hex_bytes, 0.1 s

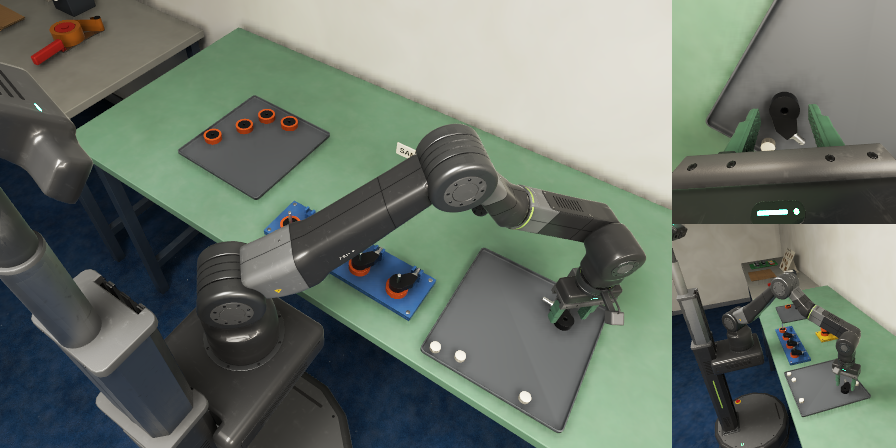R 497 942 523, 0 100 0, -99 0 -14, 57. Base. Camera 982, 1 78 63, 100 -1 0

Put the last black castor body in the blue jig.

7FF7FC8418008008007BF800800800
